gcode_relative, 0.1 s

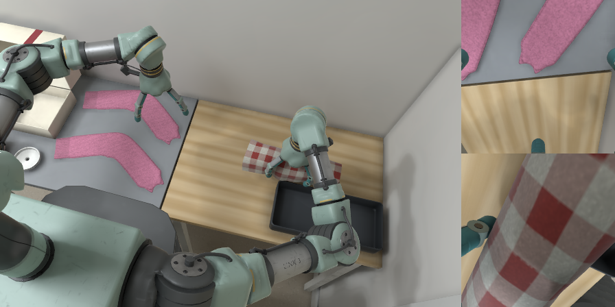R 489 -377 102, 1 0 -100, -100 -1 -1, 107, tips 0 -52 147, 55 35 146, -56 36 146. L 562 53 165, 0 0 -100, 90 43 0, 142, tips 0 82 146, 71 -41 146, -71 -41 146. Base. Camera -6 -287 1010, 48 9 -87, 26 -97 4

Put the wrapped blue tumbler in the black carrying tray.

T1 G91 G1 X-12.5 Y-19.4 Z-0.6 A0.0 B0.0 C0.3 S91.5
